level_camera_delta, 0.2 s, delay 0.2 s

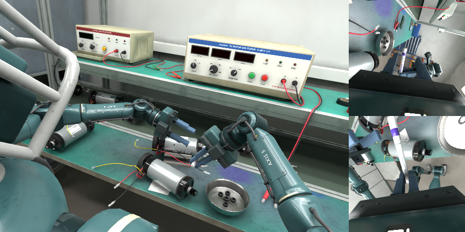R 108 402 540, -57 79 23, 70 61 -37, 11. L 90 386 662, 89 26 -37, 24 -96 -10, 47. Camera 579, 4 42 90, 100 -10 0

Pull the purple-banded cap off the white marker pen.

R501497494506494500489 L501500500500499500496
